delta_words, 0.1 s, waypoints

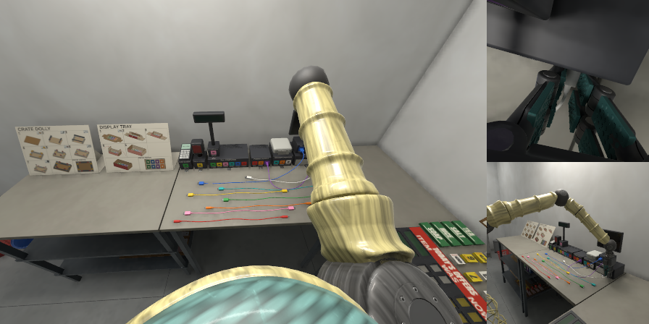R 478 715 787, 0 100 6, 100 0 5, 15. Base. Head -27 42. Camera 763, 0 67 74, 100 0 0

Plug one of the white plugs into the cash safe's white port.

R up 1 near 2 tipnear 1 open 10 B500500500 E502501
